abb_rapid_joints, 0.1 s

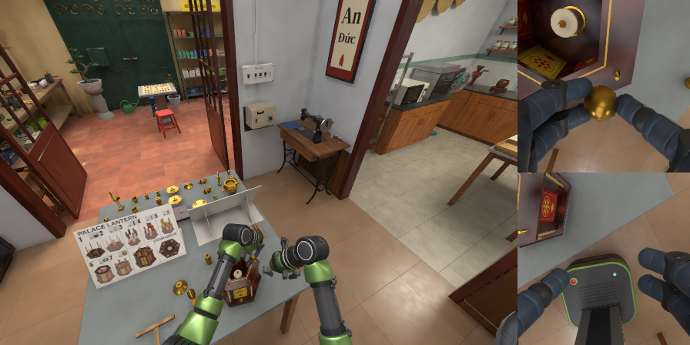R joints -4 -3 122 38 -99 109, 463 -130 1096, 17 -2 -99, -9 -100 0, 53, tips 0 -36 145, 12 35 146, -12 34 146. L joints -24 18 83 21 -67 148, 576 -38 1028, -1 0 -100, 58 -81 -1, 17, tips 0 17 145, 12 -17 147, -12 -16 147. Torso joints 822. Base. Head -6 38. Camera 120 -11 1841, 78 -9 -62, -11 -99 0
T_ROB_R: MoveAbsJ [-4.3,-3.1,121.5,38.0,-98.8,108.7], vmax, fine, tool0;
T_ROB_R: g_MoveTo 53.0;
T_ROB_R: Set_thumb [0.0,-35.6,145.2];
T_ROB_R: Set_index [11.5,34.6,146.5];
T_ROB_R: Set_middle [-11.5,34.4,146.3];
T_ROB_L: MoveAbsJ [-23.9,18.2,83.5,20.6,-67.4,147.7], vmax, fine, tool0;
T_ROB_L: g_MoveTo 16.5;
T_ROB_L: Set_thumb [0.0,17.0,144.9];
T_ROB_L: Set_index [11.5,-17.2,146.6];
T_ROB_L: Set_middle [-11.5,-16.1,146.7];
Set_torso [822.3];
Set_base [0.0,0.0,0.0];
Set_head [-6.3,37.8];

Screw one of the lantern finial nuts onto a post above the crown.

T_ROB_R: MoveAbsJ [-4.4,-3.1,121.6,38.0,-98.8,108.7], vmax, fine, tool0;
T_ROB_R: g_MoveTo 53.4;
T_ROB_R: Set_index [11.5,34.9,146.5];
T_ROB_R: Set_middle [-11.5,34.7,146.3];
T_ROB_L: MoveAbsJ [-25.1,19.3,78.7,21.7,-63.7,145.9], vmax, fine, tool0;
T_ROB_L: g_MoveTo 1.6;
T_ROB_L: Set_thumb [0.0,10.0,142.9];
T_ROB_L: Set_index [11.5,-10.8,144.5];
T_ROB_L: Set_middle [-11.5,-9.7,144.5];
Set_base [0.0,0.1,0.0];
